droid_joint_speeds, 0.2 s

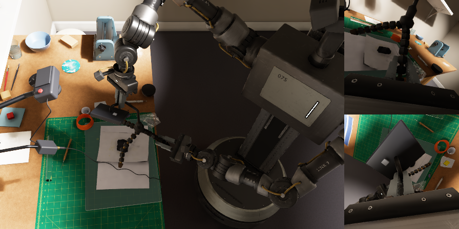R joints -28 130 25 104 -53 24 -34, 530 -456 321, 29 10 -95, -15 -98 -14, 9. L joints 47 -9 -93 72 7 -7 -118, 443 -331 85, 25 -96 -13, -94 -27 22, 20. Torso joints 687. Camera 973 51 1270, -47 -30 -83, -64 77 8

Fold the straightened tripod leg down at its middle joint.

[0.00, 0.00, 0.00, 0.00, 0.00, 0.00, 0.00, 1.00, -0.23, -0.10, -0.03, -0.40, 0.46, 0.64, -0.25, 1.00, 0.000]
